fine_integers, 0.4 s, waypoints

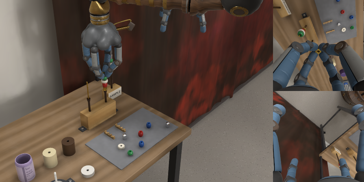R 660 -231 278, 0 0 -100, 0 100 0, 195, tips 0 -110 179, 109 0 179, 0 109 179, -109 0 179. L 622 212 227, -1 0 -100, -87 -50 1, 12, tips 0 15 179, 15 0 179, 0 -16 179, -15 0 179. Camera -237 864 852, 61 -57 -55, -68 -73 0
65952,-23101,27757,-2,-31405,-6,19540,0,-10960,17892,10936,2,17900,1,10940,17898,-10937,2,17900,62202,21156,22712,27123,-15743,-121,1160,0,1510,17880,1543,49,17925,7,-1610,17900,-1544,-21,17909

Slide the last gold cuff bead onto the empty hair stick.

65978,-23073,27742,-5,-31406,19,19540,0,-10956,17894,10935,2,17900,1,10935,17900,-10935,2,17900,66151,24865,23968,27846,-14559,-60,0,0,1119,17673,929,36,17619,-31,-873,17505,-916,-1,17507
